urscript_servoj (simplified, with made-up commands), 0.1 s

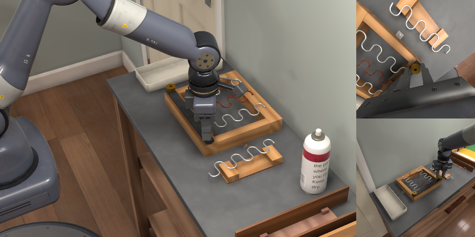R joints 19 43 82 0 56 -169, 521 -156 69, 0 0 -100, -50 -87 0, 28. Torso joints 358. Camera 44 -1121 985, 30 72 -63, 90 -44 -7
servoj([0.3295, 0.7437, 1.4248, 0.0042, 0.9701, -2.9538])
rq_move(191)
set_torso([0.358])

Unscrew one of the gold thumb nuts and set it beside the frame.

servoj([0.3299, 0.7447, 1.4247, 0.0034, 0.9692, -2.9514])
rq_move(162)
